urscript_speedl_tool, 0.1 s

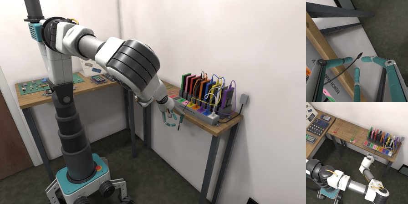R 136 549 805, 43 84 33, -87 27 42, 30, tips 0 -21 200, 18 11 200, -18 11 199. Base. Camera 1358, 0 47 88, 100 0 0

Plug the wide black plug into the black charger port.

speedl(in_tool([0.000, 0.002, 0.042, 0.00, 0.00, 0.00]), a=5)
rq_move(212)
set_thumb([0.000, 0.000, 0.000])
set_index([0.000, 0.000, 0.000])
set_middle([0.000, 0.000, 0.000])
set_base([0.000, 0.000, 0.00])
